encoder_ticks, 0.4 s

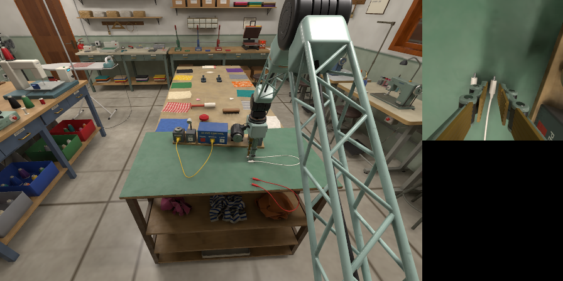R joints 5 49 93 0 38 -96, 870 -77 24, 0 0 -100, 100 2 0, 24. Torso joints 156. Base. Camera 67 205 733, 80 -4 -59, -5 -100 0
2108,2607,3108,2049,2477,953,24,156,0,0,2048

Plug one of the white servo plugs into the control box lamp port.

2108,2607,3108,2050,2477,952,0,156,0,0,2048
